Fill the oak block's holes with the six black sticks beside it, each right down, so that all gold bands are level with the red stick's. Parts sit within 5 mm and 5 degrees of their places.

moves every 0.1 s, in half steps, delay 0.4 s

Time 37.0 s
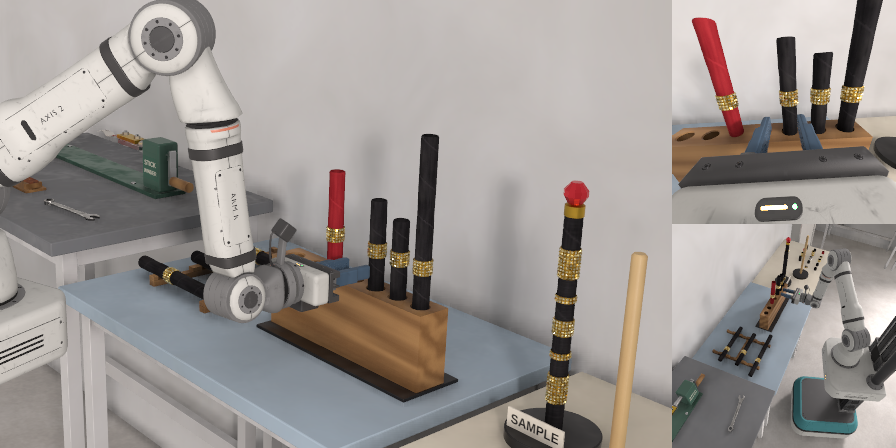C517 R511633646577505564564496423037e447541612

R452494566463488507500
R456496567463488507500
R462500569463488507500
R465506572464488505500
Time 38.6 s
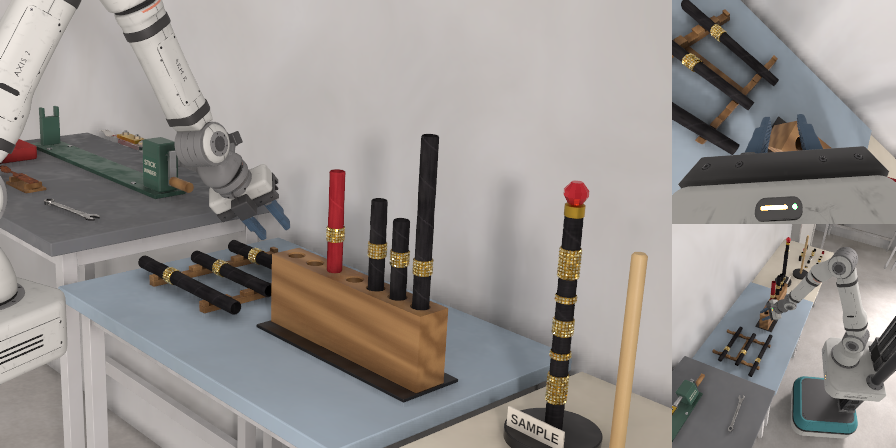C517 R479636703549576543587453483037e409512650

R493528577472476511500
R491530576476474514500
R494530573478474515500
R496528571478472515500
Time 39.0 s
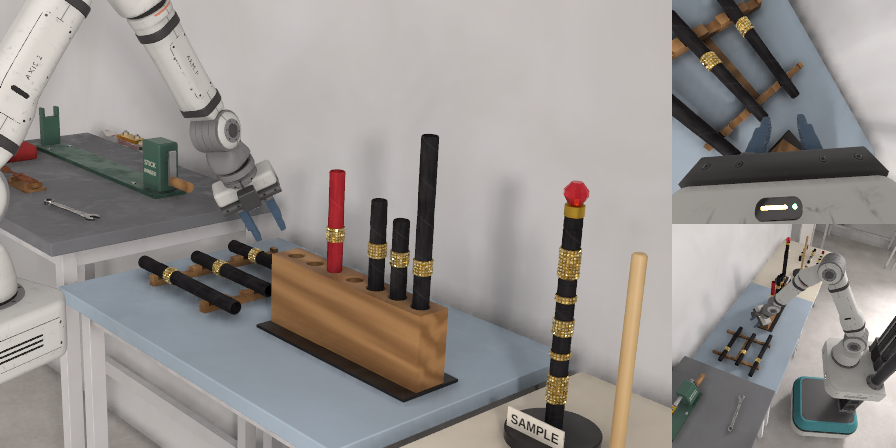C517 R477642719538587531590457508037e410517662

R497526569478472515500
R497526567479474517500
R498528565481474518500
R498526564483474518500
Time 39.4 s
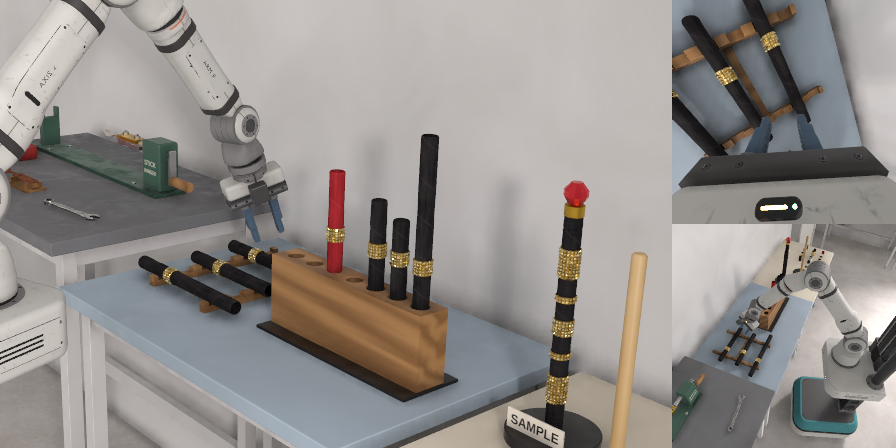C517 R475649735524595520590470532037e414526674

R498524557483474516500
R497518543486480513500
R497512528492486508500
R498504514
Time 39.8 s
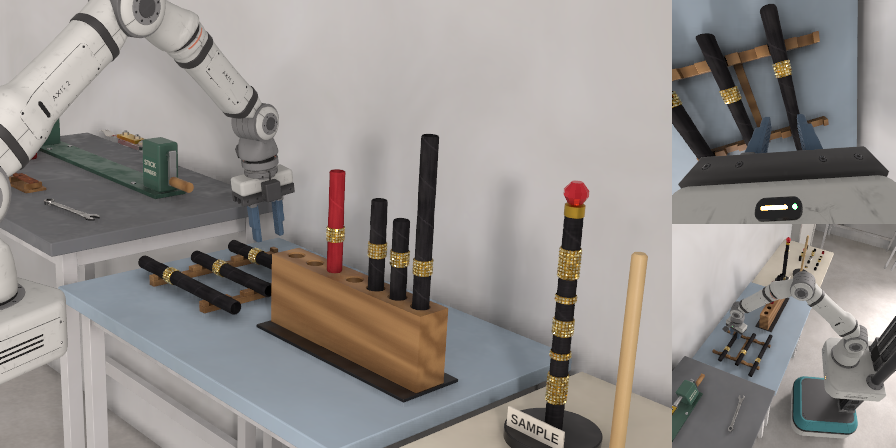C517 R474654749509599509584488552037e419539686

R501502504500498502500
hold
hold
R500520498
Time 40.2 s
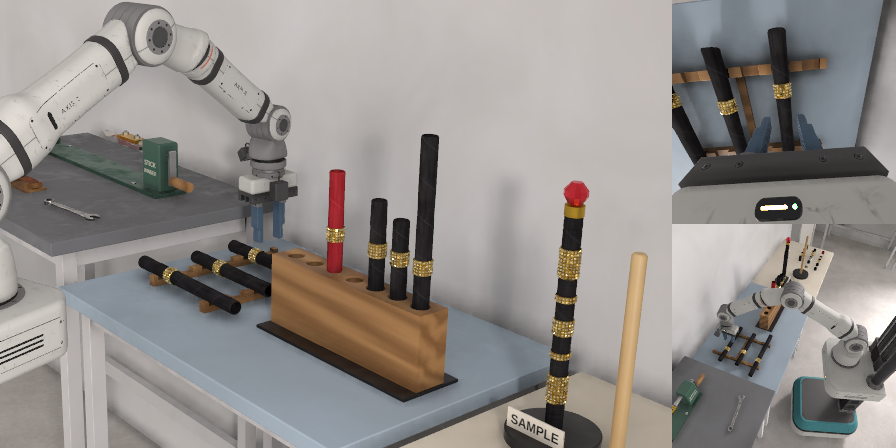C517 R473658757500600501577500564037e423551694

R499544498
R498560500
R500560500500500500495
R500544500
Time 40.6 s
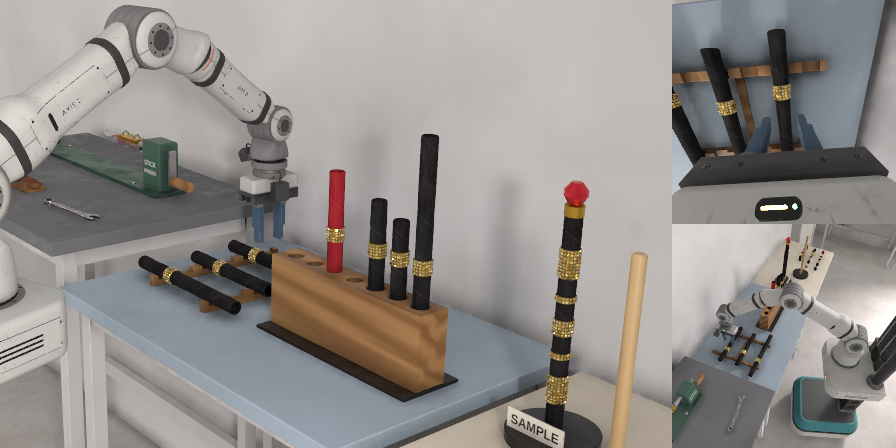C517 R474658758500600501577500564037e423552695

R500530500
R500514500500500498495
R500508500500500498495
R500502500500500500500
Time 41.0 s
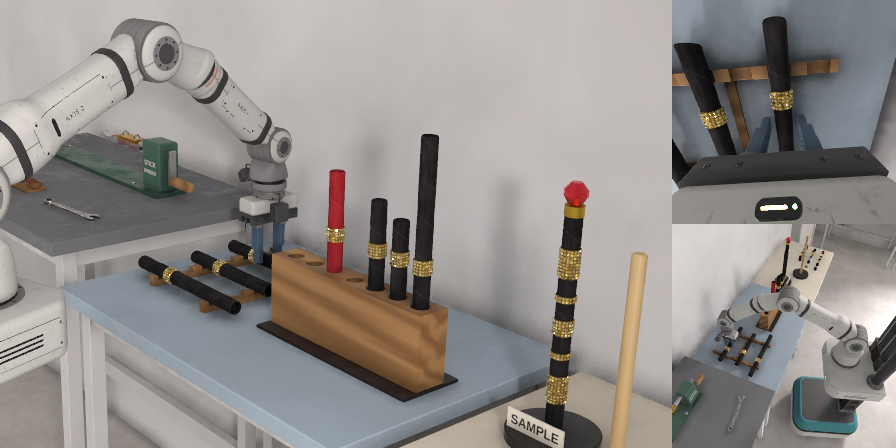C517 R473670757499600500577500564037e425558697

hold
hold
R500500500500500500495
hold
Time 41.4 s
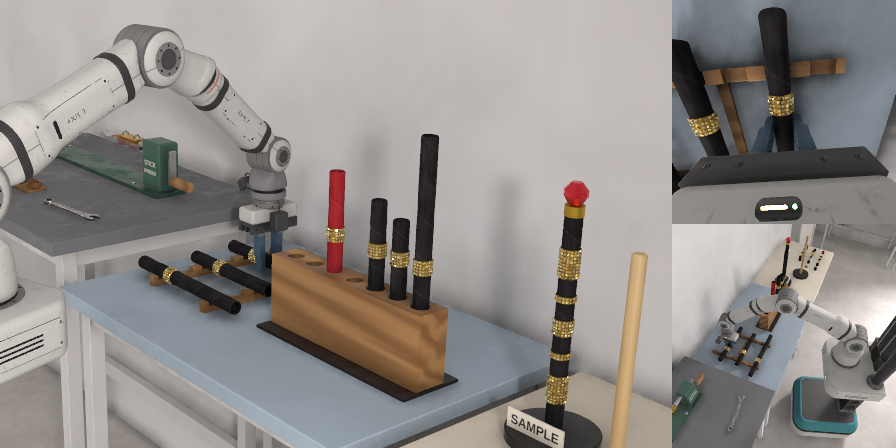C517 R474673757500600500577500564027e426561698

R500500500500500500495
hold
R500500500500500500495
hold
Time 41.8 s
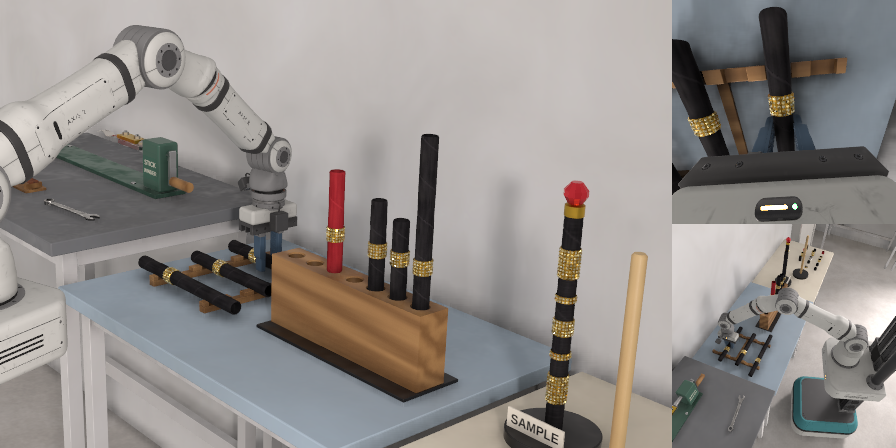C517 R473673757500600500577500564025e426561698

R500500500500500500504
R500496500
R500480500
R500456498500502498500
R503426495505506495500
R509408490510510492500
R519410482516516486500
R523422475519522482500
R526434472521524481500
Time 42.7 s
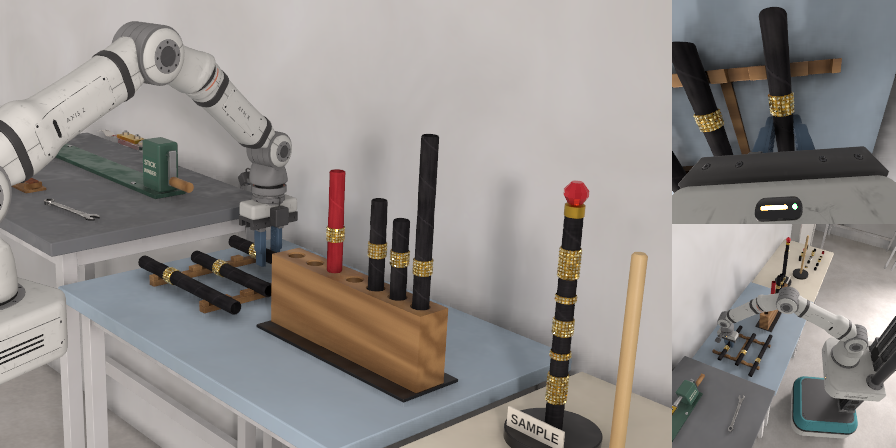C517 R474669757500600500577500563024e425558697

R526438472522524479500
R526444470524524479500
R527444468526522480500
R528446464525522482500
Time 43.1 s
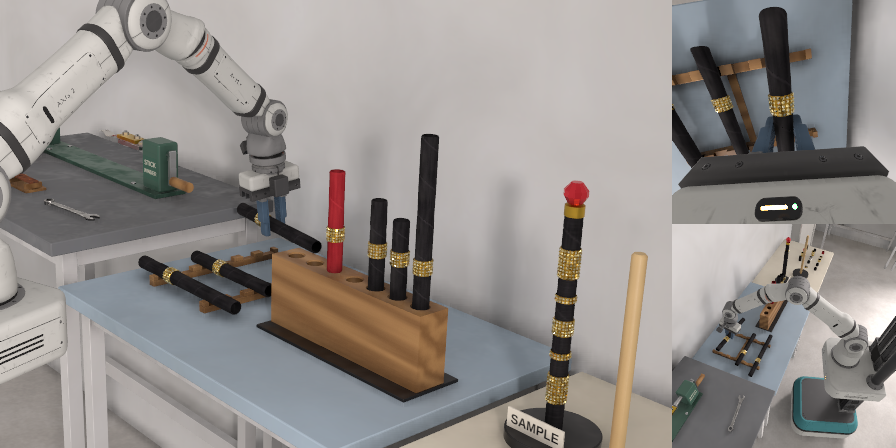C517 R477652754510599510583486554024e421542689

R528446462525522482500
R528446462527522482500
R531446460529522485500
R534444457531522485500
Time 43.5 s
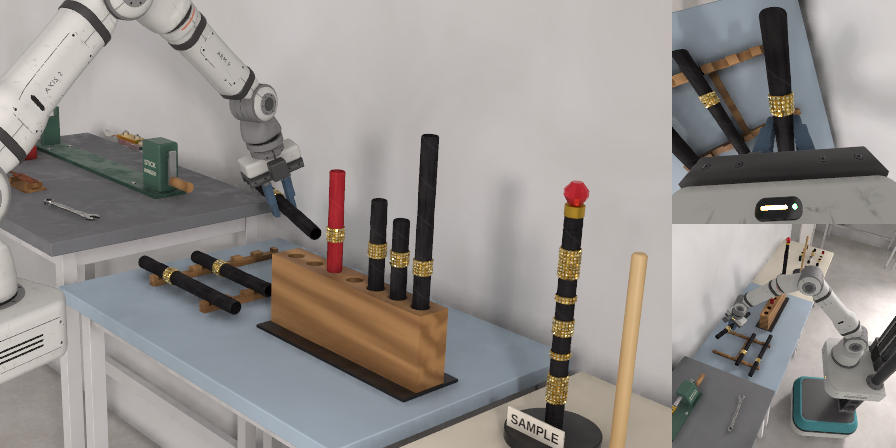C517 R483638747529592526587463532024e415527676

R534444455531520485500
R533442453532518488500
R536442449534518488500
R538442448535516491500
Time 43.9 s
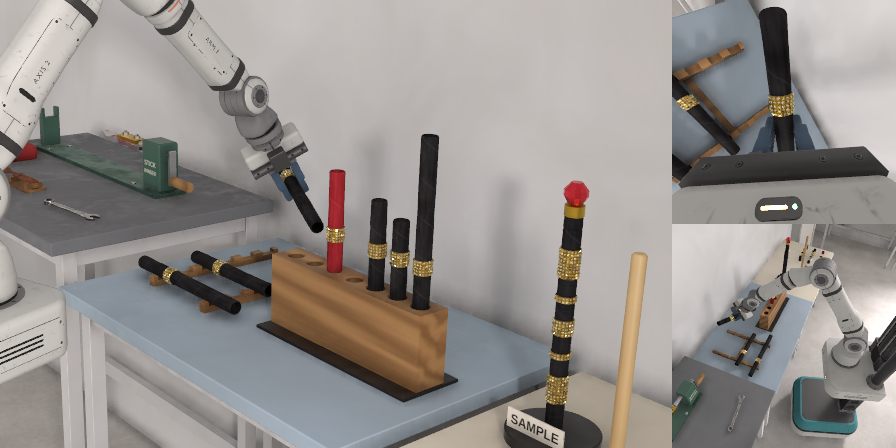C517 R489628740543583536586450512024e412521668

R537440445535516492500
R537440443535514492500
R538440440537514493500
R539442438536512495500
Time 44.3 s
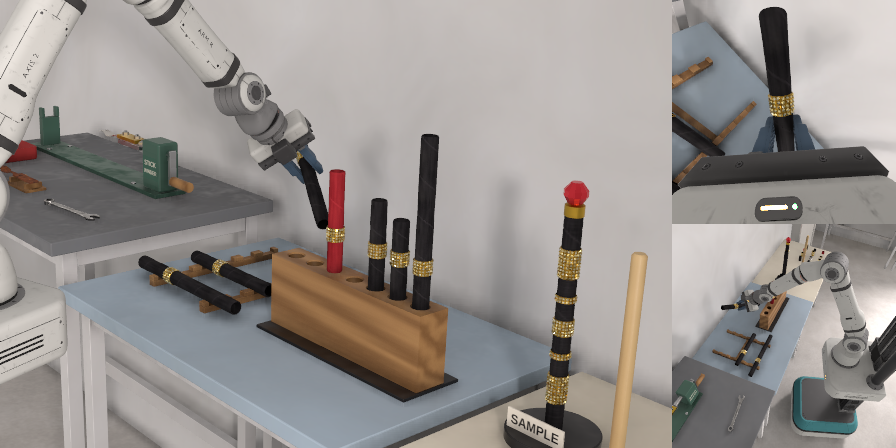C517 R496616730556568547581442487024e408515659

R540442434536512495500
R538446431538512495500
R539450427538512497500
R538456423537510499500
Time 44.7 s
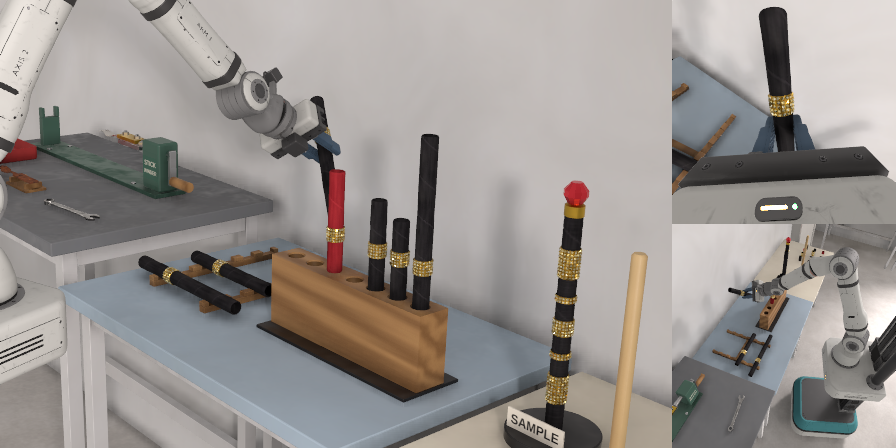C517 R504604718565552556575445464024e407511650

R537464419539508500500
R535474412539508500500
R534484408539508502500
R524500405538508504500
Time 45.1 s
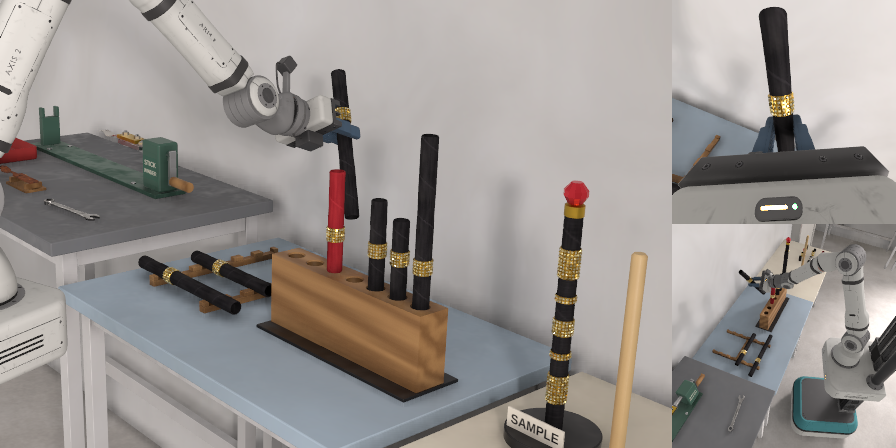C517 R512593704571534562570455444024e407510642

R512516404538508504500
R494534410534506505500
R479546420530504506500
R473546444521504505500
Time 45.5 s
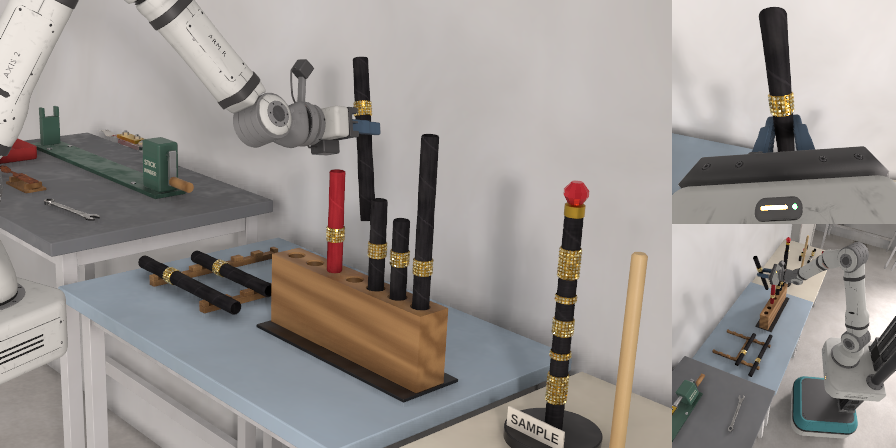C517 R520587686574516565567473430024e412511635

R478536465514502503500
R487518484
hold
hold
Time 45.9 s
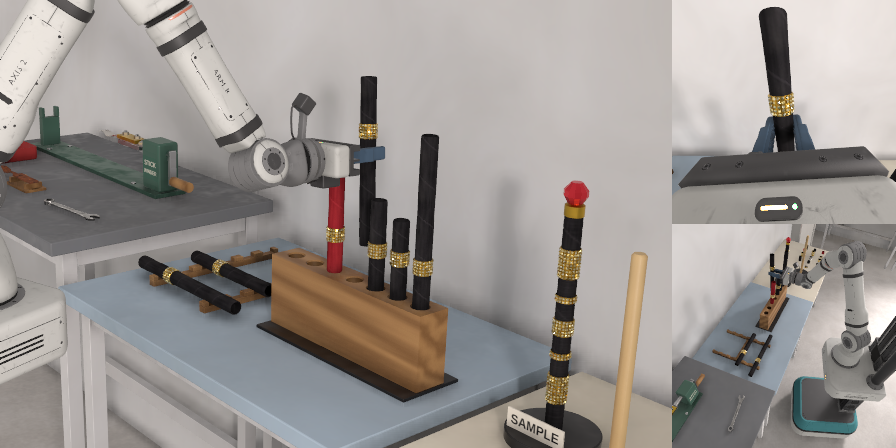C517 R519593667577503564564494424024e420516628

hold
hold
R500514500
R500528502
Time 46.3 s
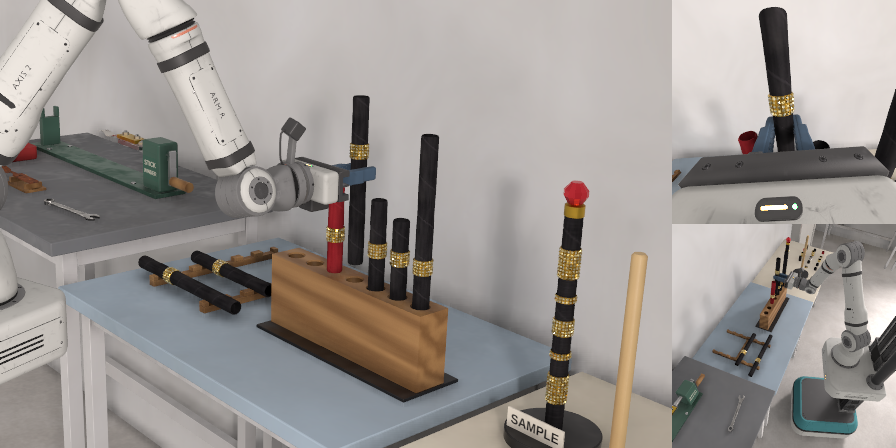C517 R516598662577500563563499423024e423518625

R500530500
R500524500502502500500
R498516500
R500516500500500500500
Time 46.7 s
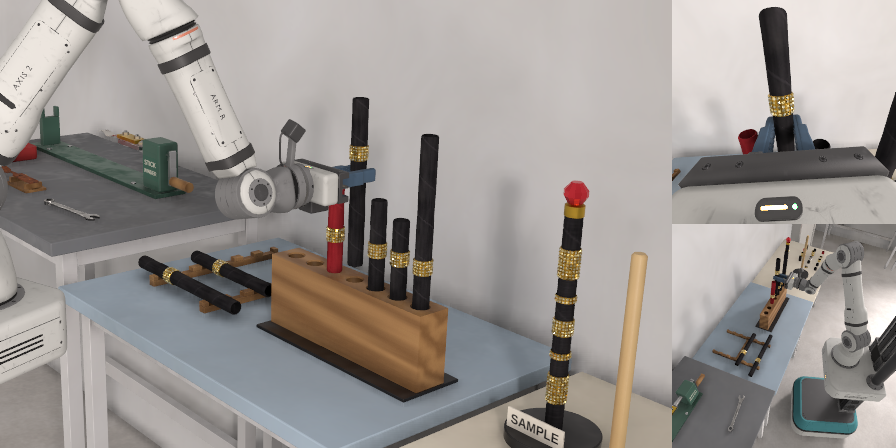C517 R516600662577500564564499423024e424518625

R500516500
R500520500
R500536500
R500552500
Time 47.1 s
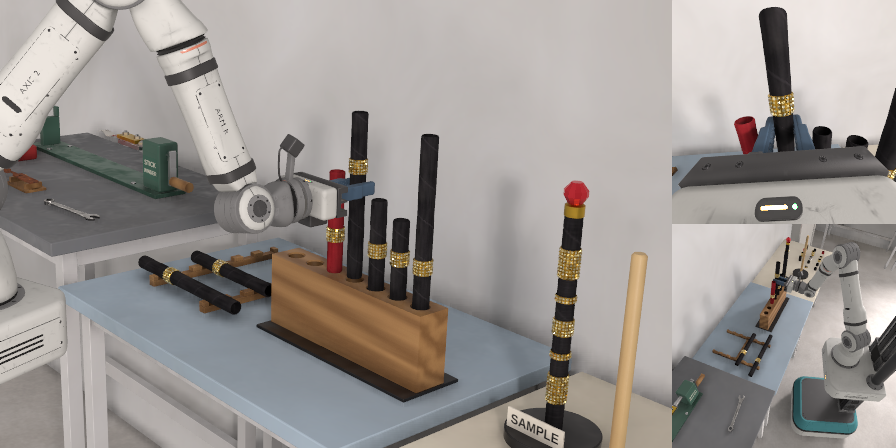C517 R516604662578500563563500422024e428521626

R502560500
R500560500
R500560500
R500562498
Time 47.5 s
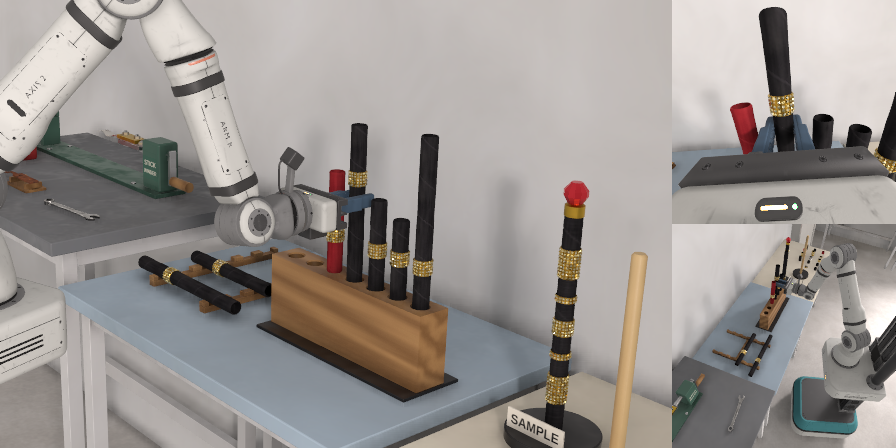C517 R516610662578500563563499422024e432524625

R500560500
R500558500
R500542500
R500526500
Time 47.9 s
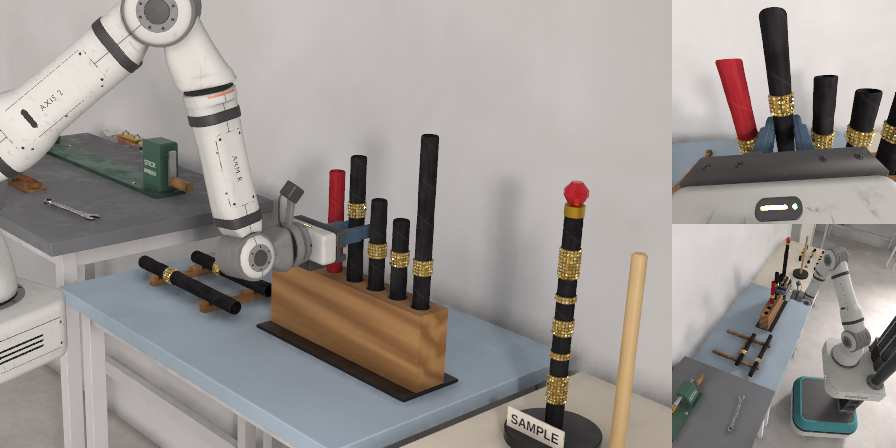C517 R516623662578500563563499422024e442533625

R498512500
R498510500
hold
hold
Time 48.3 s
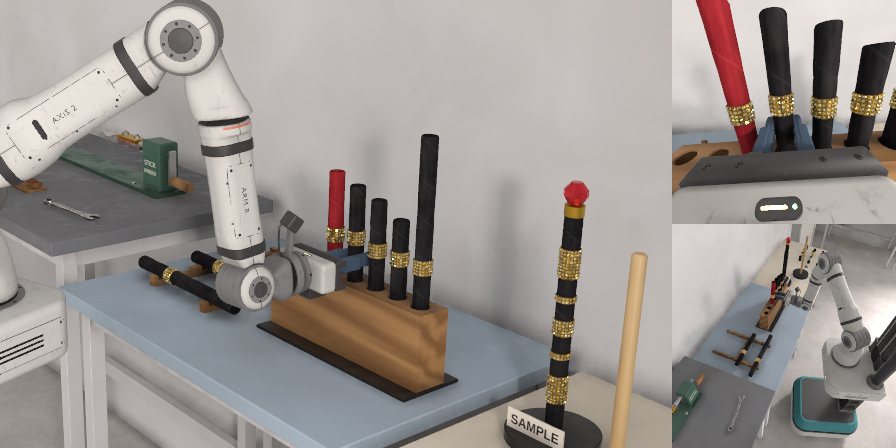C517 R517634662578500563563499422024e449543625

R502502500500500500513
hold
hold
hold
hold
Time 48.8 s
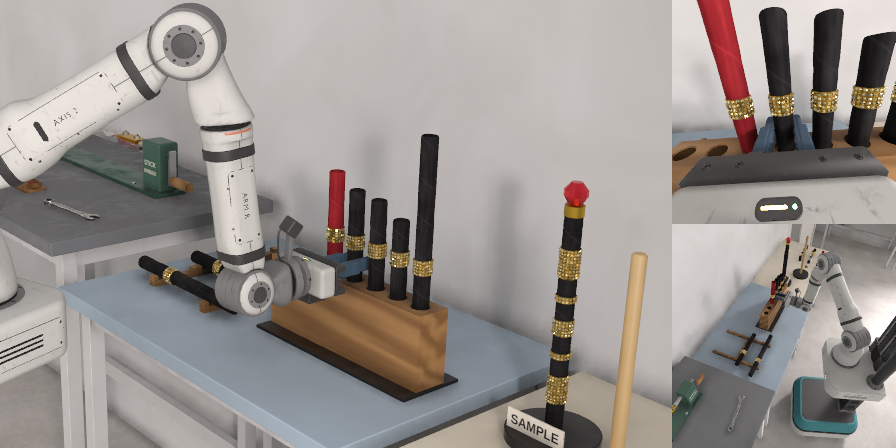C517 R516635662578500563563499422024e450545625

hold
R496498499
R485498488
R467496475
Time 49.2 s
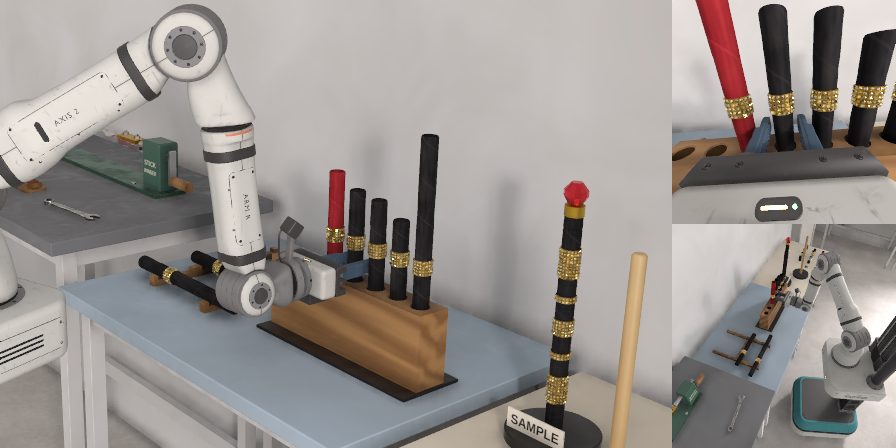C517 R516636662578500563563499422037e451545625

R446492461501502504500
R428490457501504513500
R430496474500506523500
R441504495502508532500
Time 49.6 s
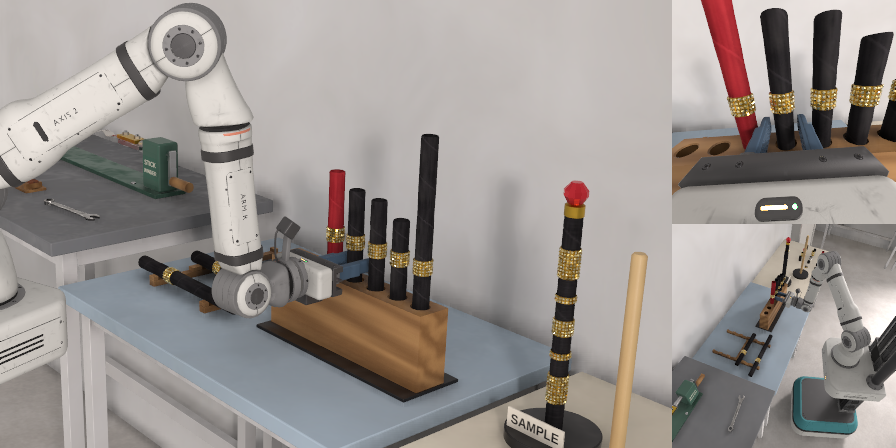C517 R514635661577500563563499423037e450544624

R455512515503510536500
R460516521503512536500
R462516525503512536500
R466518528503512538500
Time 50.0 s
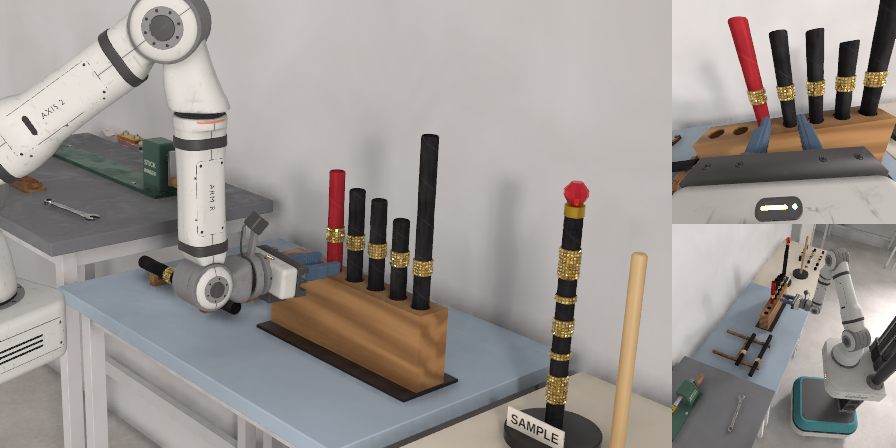C517 R501634654579509560560507420037e445538619

R465518532501512537500
R465518532501512535500
R464516534503514536500
R464518534503514538500
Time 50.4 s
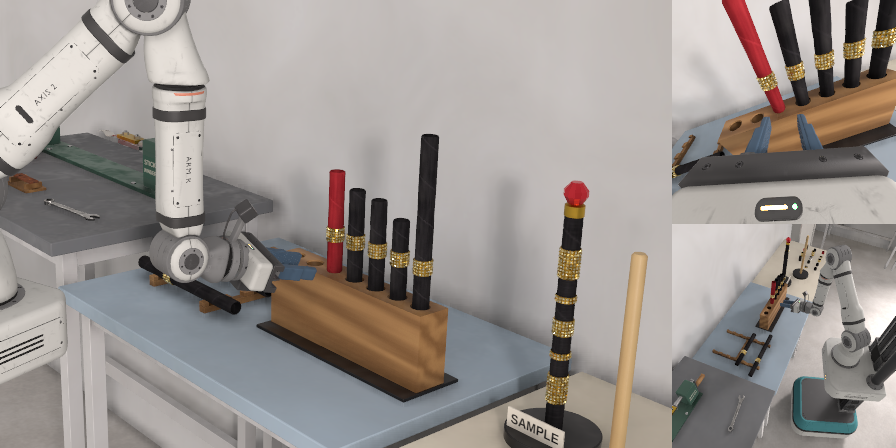C517 R493638658579528554549524416037e438530625

R464518536501514537500
R463518538501514535500
R463516540501514535500
R463516540501514535500
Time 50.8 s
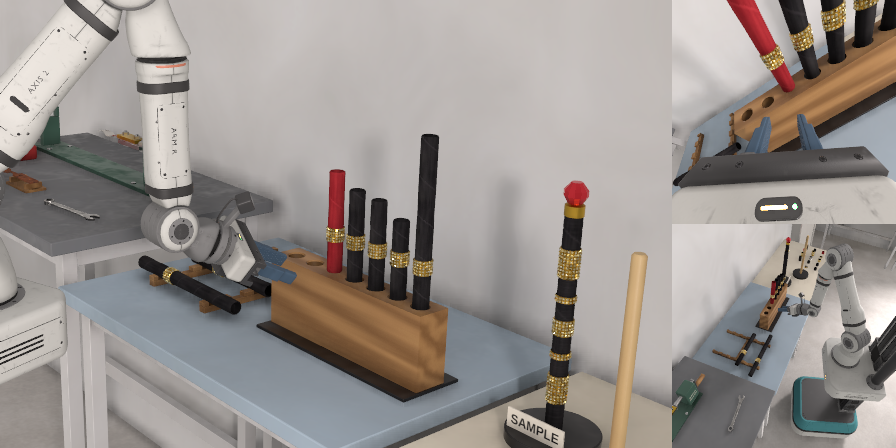C517 R485641665574547547533536413037e429522634

R460516541501514535500
R462516544501516535500
R461514548499518535500
R460514550500518533500
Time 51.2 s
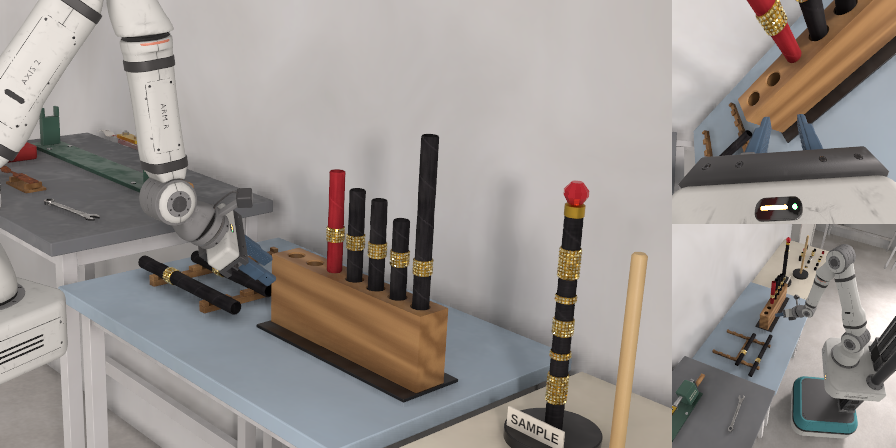C517 R477645673564565541513543411037e420517642

R460514552500518533500
R460516552498520532500
R459514554496520532500
R456514557496522532500
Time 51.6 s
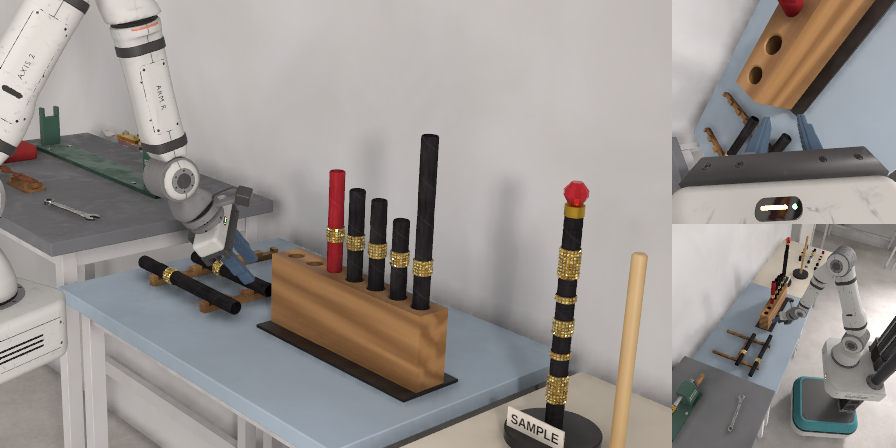C517 R469648683551579534491544411037e413514648

R456514559496522530500
R454514560493524529500
R451514564491526527500
R448514565490526524500
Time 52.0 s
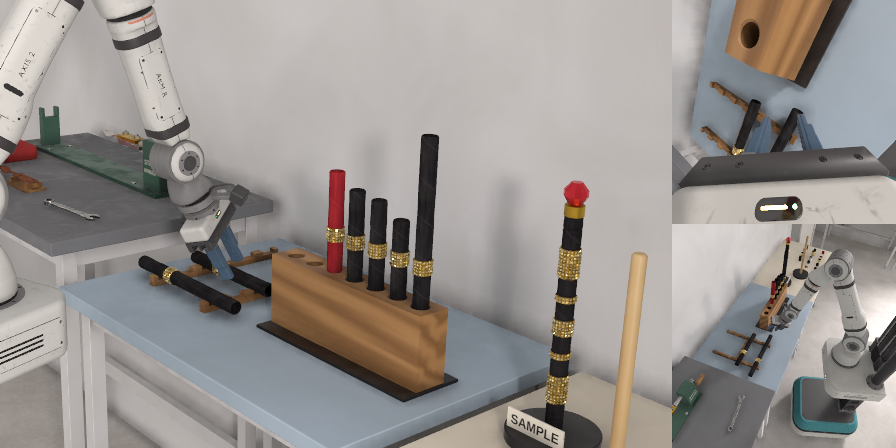C517 R460651694535590526468538413037e409514655

R446514565490528524500
R448512565488528524500
R449512563488528522500
R452512558489526520500
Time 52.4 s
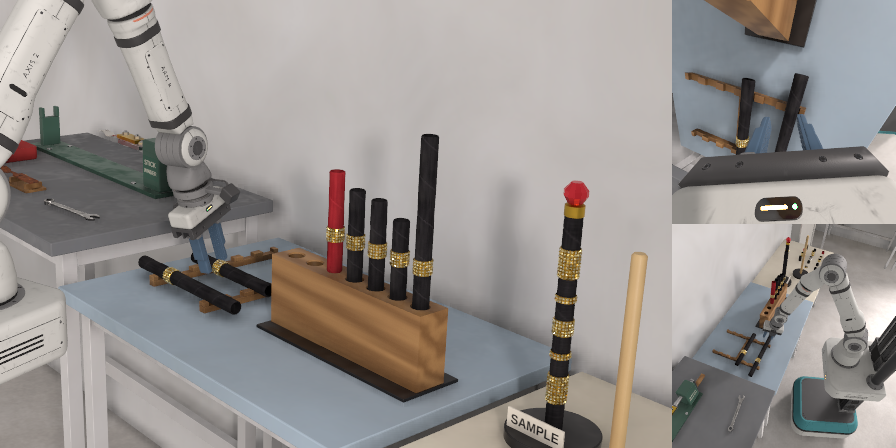C517 R451654707520597516447525419037e407516663

R462508544490520516500
R474504530493512511500
R488502515497506505500
R497500505
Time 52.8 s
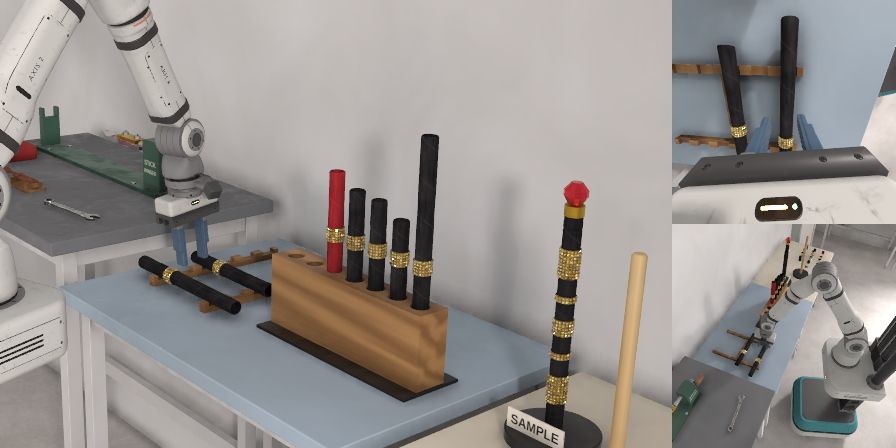C517 R439657720506600505429508430037e405521674

hold
hold
R500522498
R500546498
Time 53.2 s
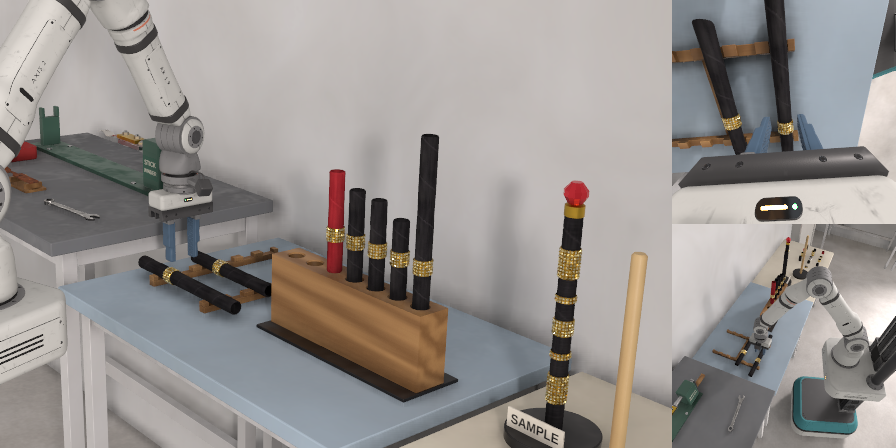C517 R435658726500600500423500436037e404524680

R500562500
R502558500500500500494
R500544500
R500530500
R500516500502500500495
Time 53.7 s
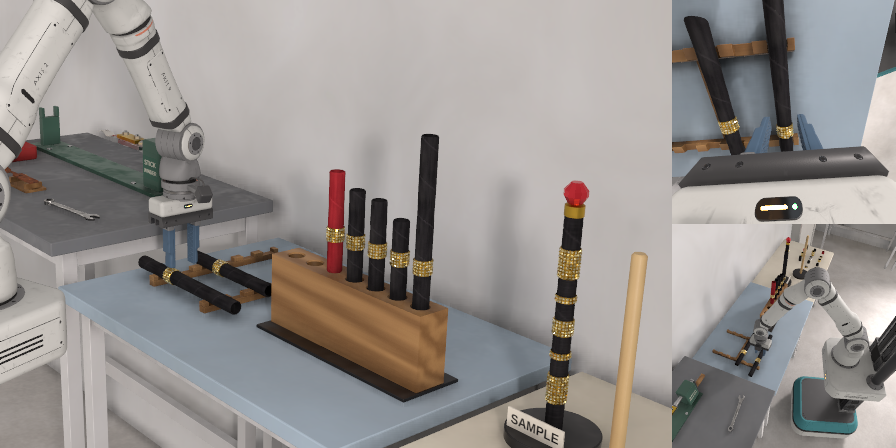C517 R435662725500600500423500436037e406527682

R500508500
hold
hold
R500500500500500500495
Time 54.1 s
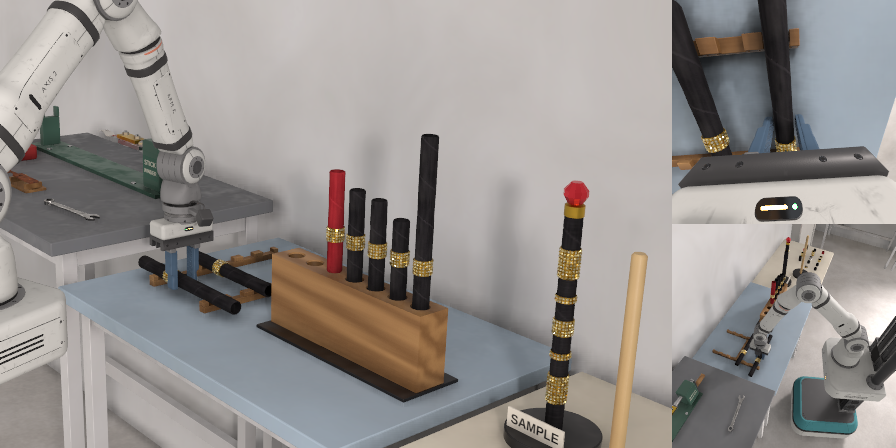C517 R435672726500600500423500436031e409533687

hold
hold
hold
R500480500500500500495
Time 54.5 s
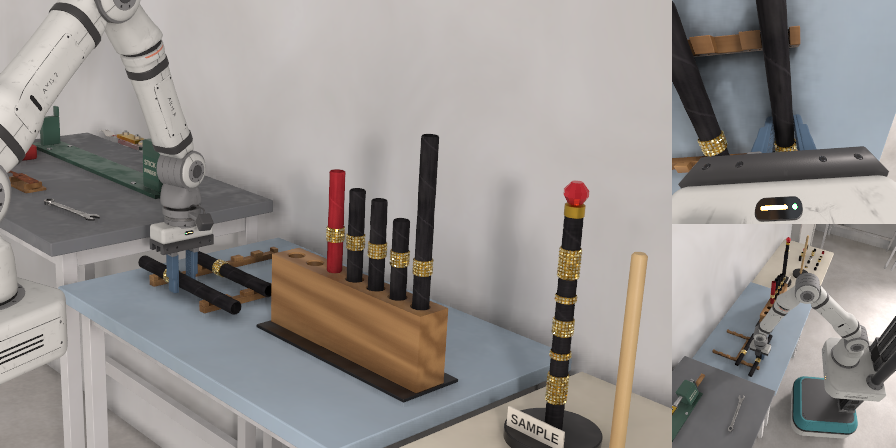C517 R435673726499600501423500436026e410533688

R500456500500500498500
R502426499501496496504
R509408498504490493500
R519402497507482487500
R529408493509474482500
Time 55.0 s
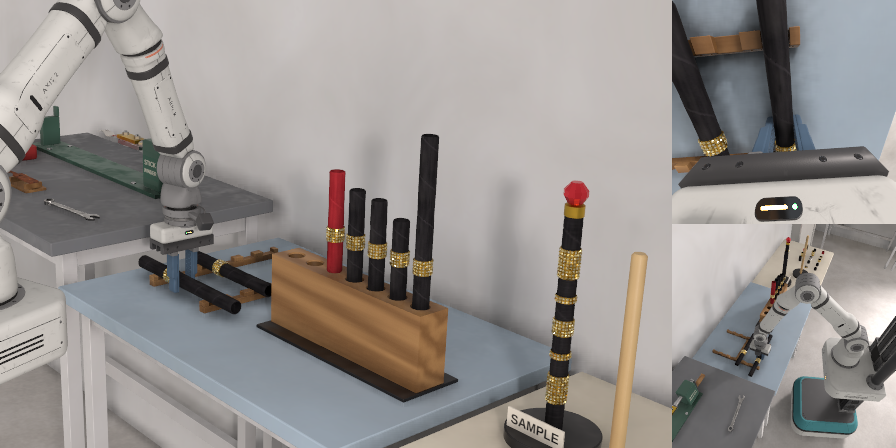C517 R435672726499600500423500436025e409533687

R536420489511470480500
R542430482512470478500
R548438475510472478500
R551444470510472476500
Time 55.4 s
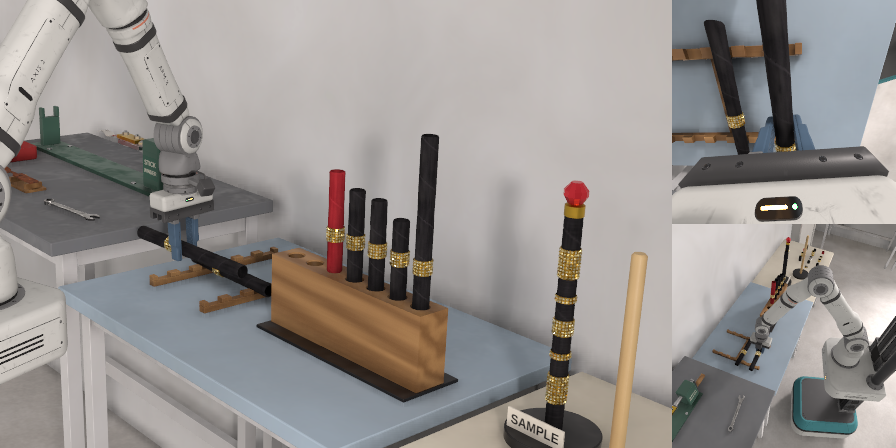C517 R438652725506600505429508430024e401519674

R552450466509472473500
R555452464509474473500
R555454464509474473500
R555458463507476473500
